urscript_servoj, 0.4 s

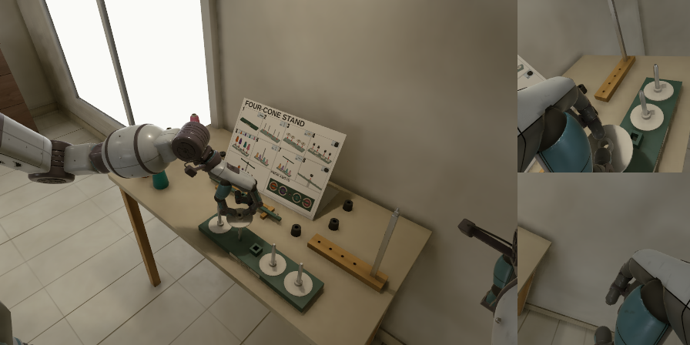R joints 88 68 -79 90 66 -49 28, 776 -497 242, -1 -1 -100, 100 0 -1, 20, tips 24 30 133, 25 87 135, 9 54 93. L joints 36 36 -37 119 41 -69 21, 569 56 125, -10 -18 -98, -86 51 -1, 5, tips 24 -38 133, 27 -73 135, 9 -55 81. Torso joints 520. Base. Camera 204 -492 789, 49 62 -61, 79 -61 1
servoj([1.5275, 1.1896, -1.3839, 1.5643, 1.1528, -0.8574, 0.4914]) # right
rq_move(211) # right
set_thumb([0.024, 0.030, 0.133]) # right
set_index([0.025, 0.087, 0.135]) # right
set_middle([0.009, 0.054, 0.093]) # right
servoj([0.6323, 0.6320, -0.6395, 2.0818, 0.7197, -1.2068, 0.3726]) # left
rq_move(243) # left
set_thumb([0.024, -0.038, 0.133]) # left
set_index([0.027, -0.073, 0.135]) # left
set_middle([0.009, -0.055, 0.081]) # left
set_torso([0.520])
set_base([0.000, 0.000, 0.0000])

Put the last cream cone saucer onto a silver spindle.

set_thumb([0.024, 0.029, 0.133]) # right
set_middle([0.009, 0.054, 0.092]) # right
servoj([0.5994, 0.6263, -0.6516, 2.0402, 0.6963, -1.1457, 0.3457]) # left
rq_move(255) # left
set_thumb([0.024, -0.042, 0.132]) # left
set_index([0.027, -0.070, 0.134]) # left
set_middle([0.009, -0.054, 0.082]) # left
set_base([0.000, 0.000, 0.0003])
